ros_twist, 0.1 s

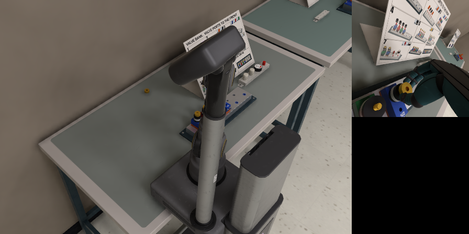R 271 -348 122, 1 1 -100, 46 -89 -1, 18, tips 12 24 105, 20 54 106, 6 55 105. Base. Camera -400 639 1173, 49 -50 -71, -72 -69 0

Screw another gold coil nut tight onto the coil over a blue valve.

twist: {linear: {x: -0.004, y: -0.005, z: 0.001}, angular: {x: 0.00, y: -0.03, z: 0.01}}
gripper: {position: 0.002}
thumb: {thumb_x: 0.000, thumb_y: 0.000, thumb_z: 0.000}
index: {index_x: 0.000, index_y: 0.000, index_z: 0.000}
middle: {middle_x: 0.000, middle_y: 0.000, middle_z: 0.000}
cmd_vel: {linear: {x: 0.000, y: 0.000}, angular: {z: 0.00}}
